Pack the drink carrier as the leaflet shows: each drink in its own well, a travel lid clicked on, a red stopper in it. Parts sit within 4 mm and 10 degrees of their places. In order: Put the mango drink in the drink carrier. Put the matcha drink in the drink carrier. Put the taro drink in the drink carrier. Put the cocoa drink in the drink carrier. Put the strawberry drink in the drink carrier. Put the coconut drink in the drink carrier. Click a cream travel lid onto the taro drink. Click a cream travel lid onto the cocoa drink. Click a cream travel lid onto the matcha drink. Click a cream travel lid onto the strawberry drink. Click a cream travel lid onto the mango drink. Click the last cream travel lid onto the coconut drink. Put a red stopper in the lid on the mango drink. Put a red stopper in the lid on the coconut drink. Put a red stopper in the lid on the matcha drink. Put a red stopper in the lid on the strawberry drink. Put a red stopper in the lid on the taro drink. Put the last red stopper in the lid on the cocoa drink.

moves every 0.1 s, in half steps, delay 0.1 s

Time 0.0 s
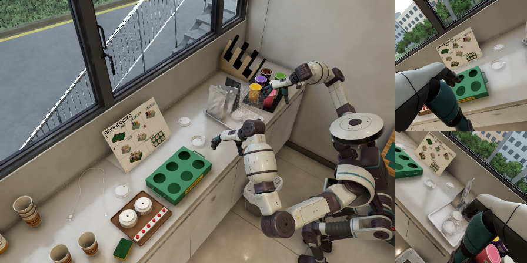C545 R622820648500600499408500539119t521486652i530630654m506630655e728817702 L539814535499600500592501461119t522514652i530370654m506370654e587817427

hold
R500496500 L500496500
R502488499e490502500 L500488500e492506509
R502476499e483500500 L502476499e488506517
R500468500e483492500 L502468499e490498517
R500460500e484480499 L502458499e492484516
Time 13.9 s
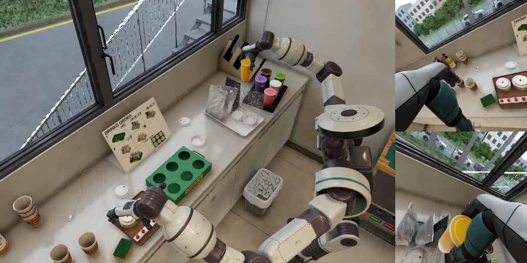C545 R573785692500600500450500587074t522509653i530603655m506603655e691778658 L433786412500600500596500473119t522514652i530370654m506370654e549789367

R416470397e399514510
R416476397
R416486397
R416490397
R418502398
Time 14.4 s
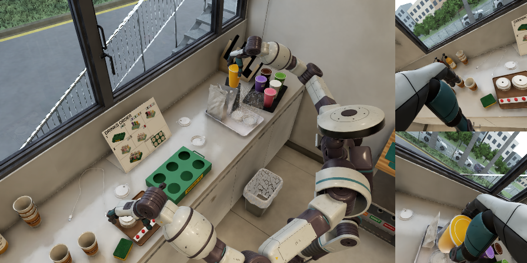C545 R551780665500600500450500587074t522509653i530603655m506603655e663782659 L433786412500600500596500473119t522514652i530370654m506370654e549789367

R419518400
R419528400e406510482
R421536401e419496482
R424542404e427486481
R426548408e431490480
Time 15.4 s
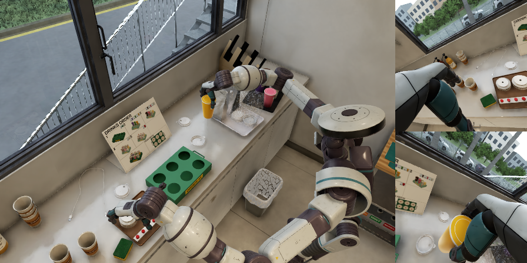C545 R509805614501600500450501587074t522509653i530603655m506603655e618782646 L433786412500600500596500473119t522514652i530370654m506370654e549789367

R429554410e423506455
R427556409e418518448
R427558409
R427558409
R429554413
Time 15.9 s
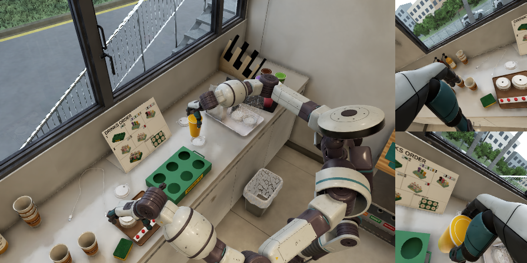C545 R489821590501600500450501587074t522509653i530603655m506603655e596786631 L433786412500600500596500473119t522514652i530370654m506370654e549789367

R434556417
R448556434
R467558455
R485556480t499517499i498488499m501493499
R497548495
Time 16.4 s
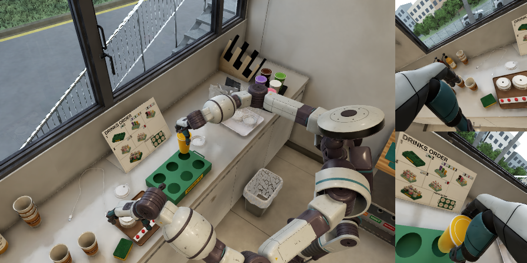C545 R477837575501600500450500587074t522509653i530603655m506603655e584792618 L433787412500600500596500473119t522514652i530370654m506370654e549789367

R503528503499500502500
hold
hold
hold
hold
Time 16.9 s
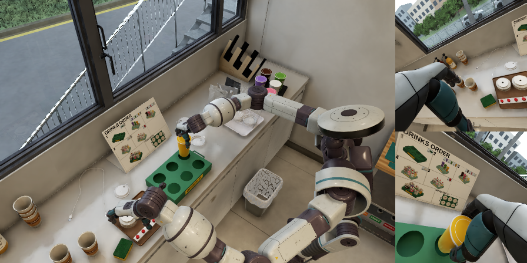C545 R477841575500600500450500587074t521509653i529603655m506603655e585794619 L433786412500600500596500473119t522514652i530370654m506370654e549789367

hold
hold
R502496501
hold
hold
hold
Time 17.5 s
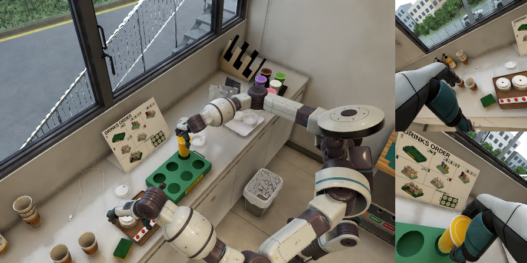C545 R477841575500600500450500587074t521509653i529603655m506603655e585794619 L433786412500600500596500473119t522514652i530370654m506370654e549789367

R499510502504500498500
R497528503505500497500
R499544502
R499552502501500498500
R500554500
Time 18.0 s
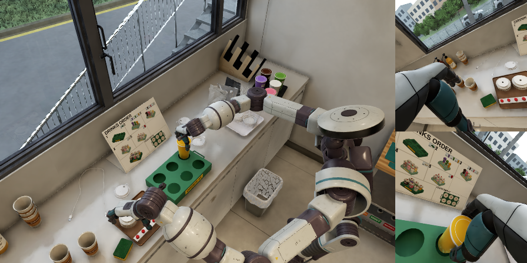C545 R477850576502600502450499587074t521509653i529603655m506603655e584798617 L433786412500600500596500473119t522514652i530370654m506370654e549789367

R500550500
R503538500
R503526500
R500516500
R500512500
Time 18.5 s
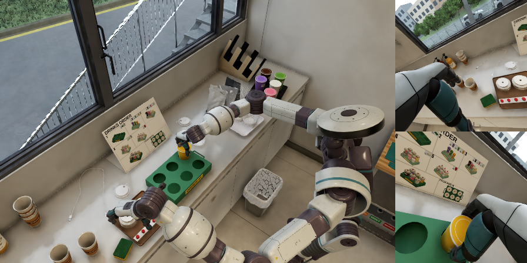C545 R477860576502600502450499587074t521509653i529603655m506603655e585802617 L433786412500600500596500473119t522514652i530370654m506370654e549789367

R501506498
hold
hold
R500504500
R500508500t501513500i500491499m501495499
Rt501504500i500497500m500498500e501510496
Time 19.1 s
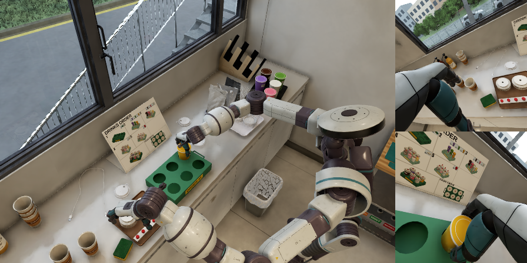C545 R477860576502600502450499587074t520509653i529603655m506604655e585802617 L433786412500600500596500473119t522514652i530370654m506370654e549789367

Rt501500500i500501500m500501500
Rt501499500
Ri500501500m500501500
Rt500499500i500501500m500501500
R500496500t500497500i500503500m500503500
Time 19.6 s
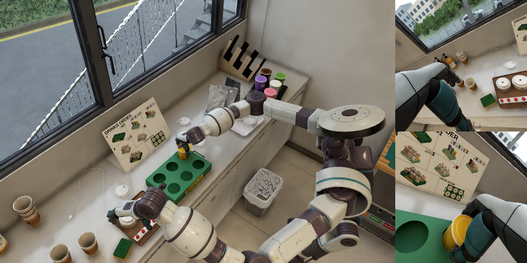C545 R477862576502600502450499587077t521507653i530605655m506605655e585804616 L433787412500600500596500473119t522514652i530370654m506370654e549789367

R500486500t500493500i500507500m500507500
R502470501t500491500i500510500m500510500
R502446501t500491500i500511500m500511500
R503426505t501491500i500511500m500511500
R517414520t501491500i500510500m500510500
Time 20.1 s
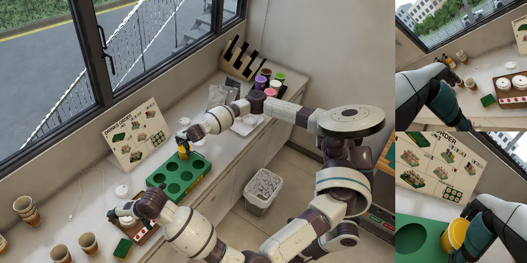C545 R477853576502600502450499587100t521497653i530617655m506618655e585799618 L433786412500600500596500473119t522514652i530370654m506370654e549789367

R535414536500502500500t500495500i500507500m500507500
R557428560500504500500t500498500
R573440578498504499500e566448570
R579448589498506499500e580450576
R581448590
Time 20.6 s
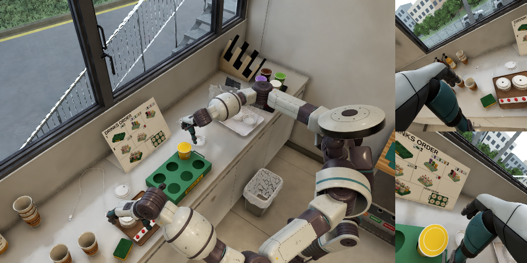C545 R490834590501600502452499588116t521490653i530626655m506626655e599787633 L433786412500600500596500473119t522514652i530370654m506370654e549789367

R584454590500504497500
R582450589501506498500
R582452589
R584452590498504499500
R583452592498506499500
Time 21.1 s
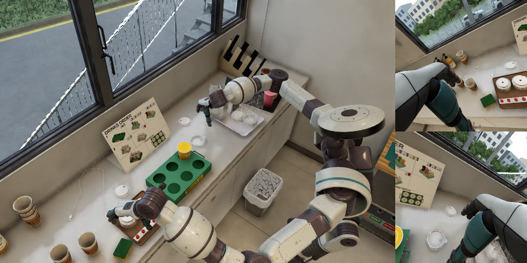C545 R512821614501600502456498590116t521490653i530626655m506626655e624781649 L433786412500600500596500473119t522514652i530370654m506370654e549789367

R584456590
R585462591500504497500
R585466591500506500500
R586472594500506500500
R587476595500506500500
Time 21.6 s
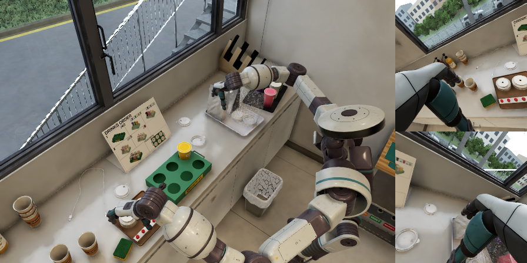C545 R535810638501600502460499592116t521490653i530626655m506626655e653779658 L433786412500600500596500473119t522514652i530370654m506370654e549789367

R587482595
R588488594498506499500
R587494595
R587500595500506500500
R588506594
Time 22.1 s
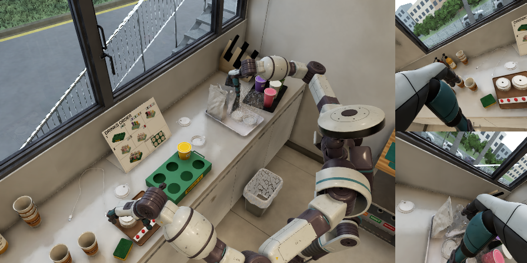C545 R559807664501600501464500593116t521490653i530626655m506626655e681778659 L433786412500600500596500473119t522514652i530370654m506370654e549789367

R588508594500506500500
R590512595
R588518594500506500500
R587522595
R586526594502504501500
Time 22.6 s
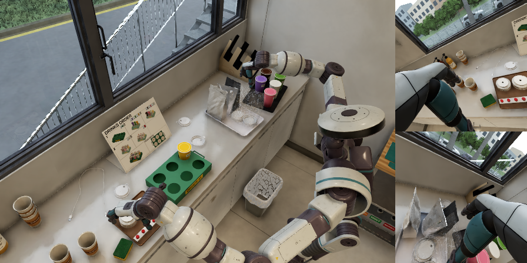C545 R583810689501600500469500595116t521490653i530626655m506626655e706777655 L433786412500600500596500473119t522514652i530370654m506370654e549789367

R587530593502506501500e570500478
R585532591500506500500e559504479
R585534591500506500500
R585542591500506500500
R584540590
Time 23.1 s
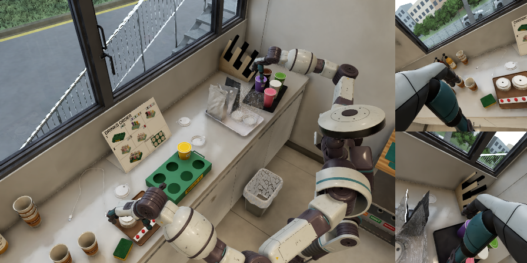C545 R606819713501600500473501596116t521490653i530626655m506626655e722776649 L433786412500600500596500473119t522514652i530370654m506370654e549789367

R584542590502504501500e538500482
R584544590502506501500e530504486
R582546589e522502489
R582548589500504500500e514498493
R581548588500506500500e509504495
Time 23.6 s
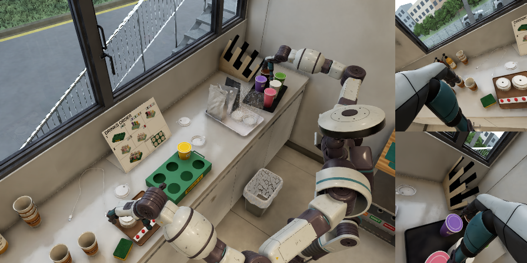C545 R628831738500600499477501597116t521490653i530626655m506626655e729776646 L433786412500600500596500473119t522514652i530370654m506370654e549789367

R581548588503506500500
R581548588503504500500
R579550586502504501500
R572544580502506501500e482510509
R556536561
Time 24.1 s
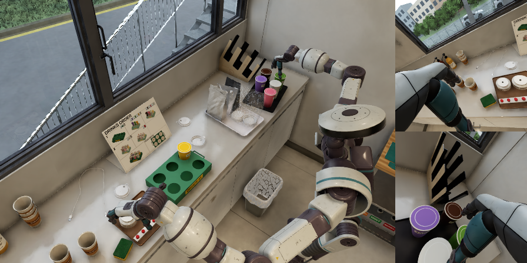C545 R650843761500600499481501598116t521490653i530626655m506626655e727777647 L433786412500600500596500473119t522514652i530370654m506370654e549789367

R537526543
R518510522
hold
hold
hold
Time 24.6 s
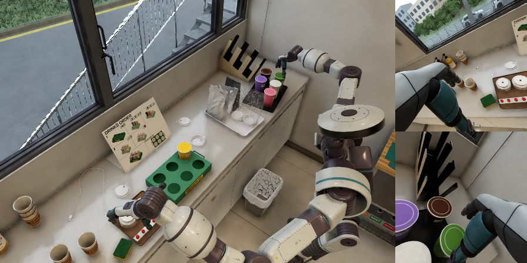C545 R657848769500600500483500598116t521490653i530626655m506626655e725778648 L433786412500600500596500473119t522514652i530370654m506370654e549789367

hold
hold
hold
R498502499
hold
hold
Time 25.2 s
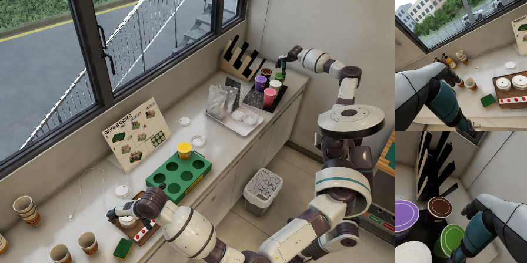C545 R657848768500600500483500598116t521490653i530626655m506626655e725778648 L433786412500600500596500473119t522514652i530370654m506370654e549789367

hold
R503514497t500504500i500498500m500497500
R504528493t500507500i500495500m500494500
R505542494t500510500i500492500m500491500
R504548495t500510500i500491500m500490500
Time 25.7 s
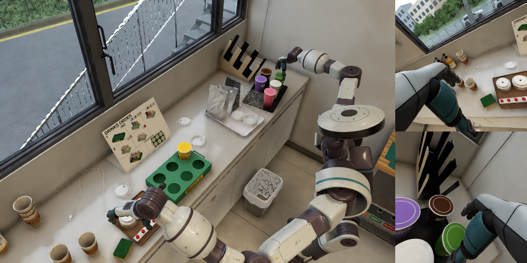C545 R657852767500600500483500598106t522496653i530622655m506622655e726777648 L433786412500600500596500473119t522514652i530370654m506370654e549789367

R501546498t500505500i500490500m500490500
R500536500t500505500i500497500m500495500e495512503
R500520500t500504500i500497500m500496500e496506502
Rt500502500i500501500m500500499e499502502
Rt500506501i500496500m500498500
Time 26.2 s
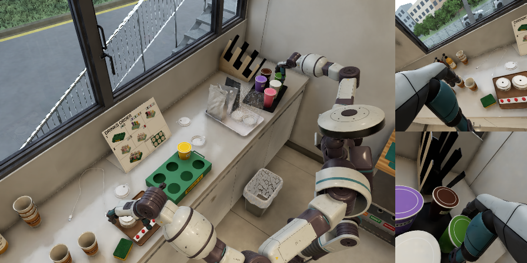C545 R658861767500600500483500598086t522505653i530612655m506611655e724779648 L433787412500600500596500473119t522514652i530370654m506370654e549790367

Rt500501500i500499500m500499500
Rt500499500i500496500m500497501
R500502500i500494500m500495500
Ri500491500m500495500
R500502500i500497500m500495500
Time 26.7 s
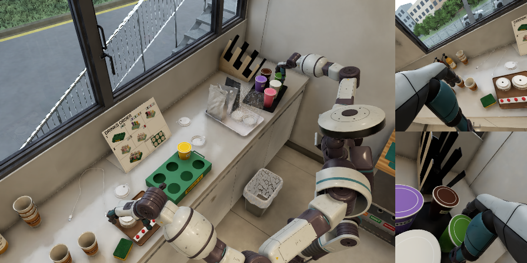C545 R658861767500600500483500598080t522506654i529606655m506606655e725779648 L433786412500600500596500473119t522514652i530370654m506370654e549789367

Ri500502500m500495500
Rt500502500i500499500m500499500
R500496500t500508500i500495499m500498499
R500476500t500515500i500490499m500497499
R500452500t500516500i500490499m500495499
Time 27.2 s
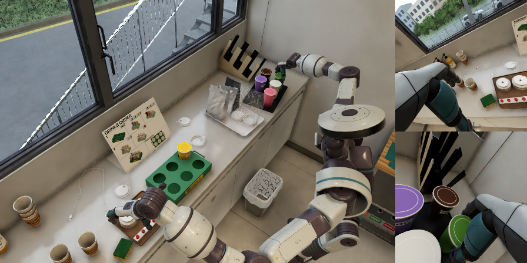C545 R658860767500600500483500598075t522508653i530604654m506603654e725778648 L433786412500600500596500473119t522514652i530370654m506370654e549789367

R500418500t500517499i500488499m500493499
R498390499e514494493
R498378496t501516499e512498495
R495382493e508500496
R484386484
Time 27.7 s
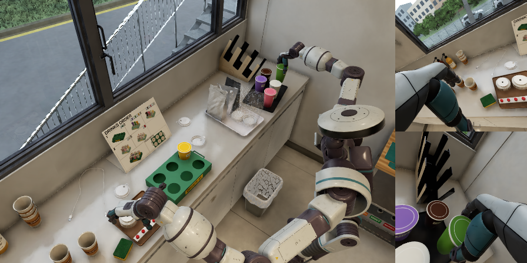C545 R658834767500600500483500598074t522509653i530603654m505603654e728777646 L433786412500600500596500473119t522514652i530370654m506370654e549789367

R469398469
R449410445
R432420425e505498497
R419438412500498500500
R413452407
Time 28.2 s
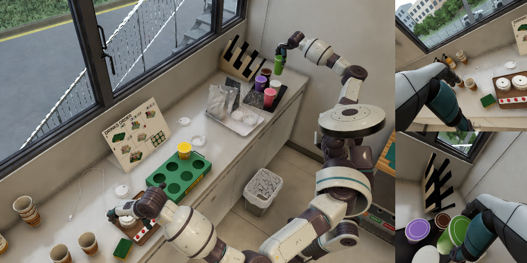C545 R643812752500600501482499598074t522509653i530603654m505603654e730775645 L433786412500600500596500473119t522514652i530370654m506370654e549788367

R411462403498496499500e488500505
R410464402e478504511
R408464404e474504512
R408460404497498500500e465502518
R411462403497496500500
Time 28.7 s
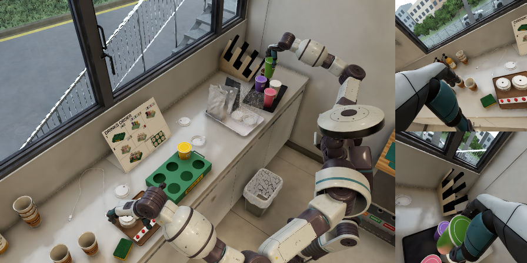C545 R620802727500600501480499598074t522508653i530603654m505602654e725775648 L433786412500600500596500473119t522514652i530370654m506370654e549789367

R411462403
R410464402
R408464404498498499500
R408464404498496499500
R408466404
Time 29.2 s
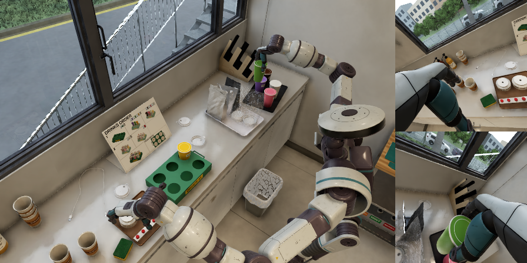C545 R597793701500600500478500598074t522509653i530603654m505602654e710775654 L433786412500600500596500473119t522514652i530370654m506370654e549789367

R410466402
R411466403499498502500
R411468403499496502500
R411470403e396498516
R410474402498496499500
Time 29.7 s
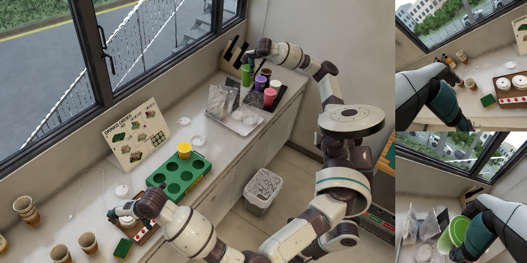C545 R573785676500600500476500597074t522509653i530603654m505602654e685776659 L433786412500600500596500473119t522514652i530370654m506370654e549789367

R408476401
R408488401
R410498402500496500500
R411508403e398492488
R411516403e400476482
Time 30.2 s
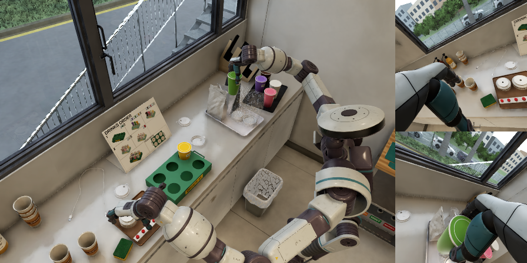C545 R548783650500600500473500596074t522509653i530603654m505602654e655775658 L433786412500600500596500473119t522514652i530370654m506370654e549789367

R413520405498498499500e401476478
R414526403500496500500e407476475
R413530402e411464470
R411530403499498502500e417442465
R413528405499498502500e421424458
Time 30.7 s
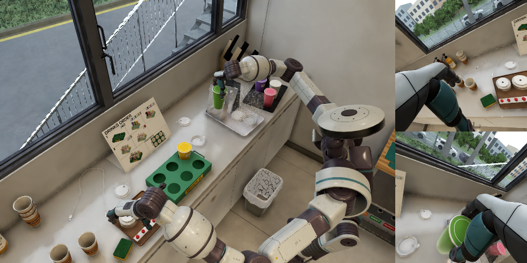C545 R525792624501600500472500596074t522509653i530603654m505602654e630766650 L433786412500600500596500473119t522514652i530370654m506370654e549789367

R416530404499496502500e418418448
R416532404e416426441
R414530406e412452437
R414530406499498502500
R413532405
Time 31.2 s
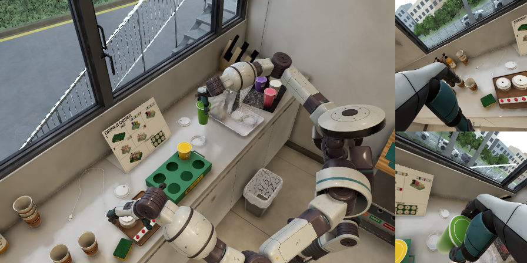C545 R501800599500600500470500595074t522509653i530603654m505602654e606751635 L433786412500600500596500473119t522514652i530370654m506370654e549789367

R413536405500496500500
R413530405
R416530404
R416530404500498503500
R414536406500496503500
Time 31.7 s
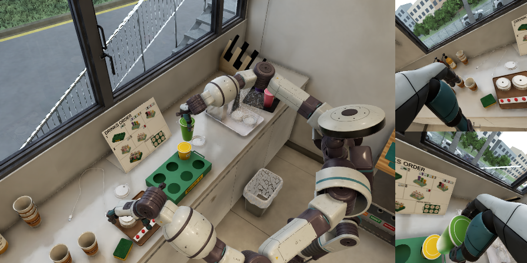C545 R478810574501600500468500595074t522509653i530603654m505602654e582755612 L433786412500600500596500473119t522514652i530370654m506370654e549789367

R416544410
R430560424
R446574440499498502500
R467588462
R481590479
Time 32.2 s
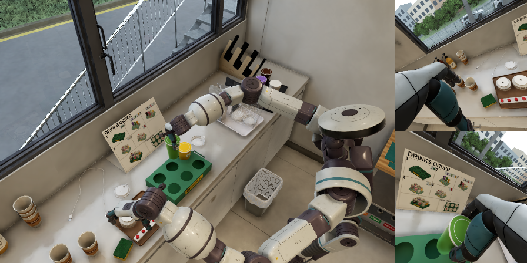C545 R461827555502600500466501594074t522508653i530603654m505602654e567765591 L433787412500600500596500473119t522514652i530370654m506370654e549789367

R494576495
R500556500
R502528501i498489500m501493499
R502508501
hold
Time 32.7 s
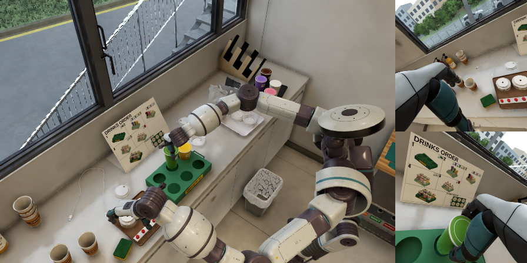C545 R460841554501600500466500594074t522508653i529603655m505602654e565772590 L433786412500600500596500473119t522514652i530370654m506370654e549789367

hold
hold
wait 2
R503494500
hold
hold
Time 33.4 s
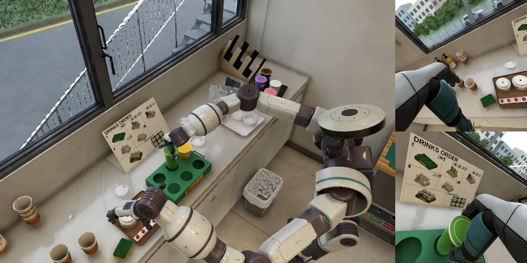C545 R460841554501600500466500594074t522508653i529603655m505602654e566772590 L433786412500600500596500473119t522514652i530370654m506370654e549789367

R500496500
hold
R500508500504500501500
R501528498510500500500
R501548498510500500500
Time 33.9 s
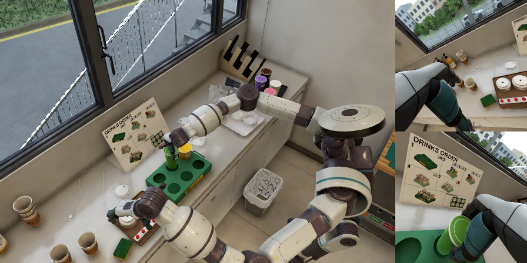C545 R460843554500600503466497594074t522508653i529603655m505602654e565773589 L433786412500600500596500473119t522514652i530370654m506370654e549789367

R500562500
R500562500
R501552498
R501536498t499517499i500489499
R503524500
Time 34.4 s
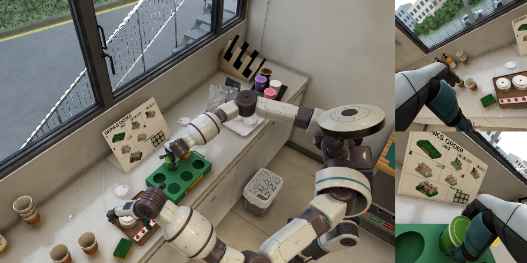C545 R460859555500600505466495594074t522508653i529603655m505602654e564781587 L433786412500600500596500473119t522514652i530370654m506370654e549789367

R501512498
hold
hold
hold
hold
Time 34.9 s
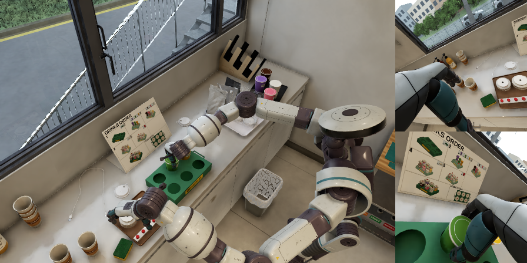C545 R460860554500600505466495594074t521508653i530603655m506602654e564781587 L433786412500600500596500473119t522514652i530370654m506370654e549789367

R502508501t500508500i500494500m501497500
Rt501500500i500500501m500499500
Rt500499500i500501500m500501500
R500508500
Rt500499500i500501499m500501500
R500498500t500499500m500502500
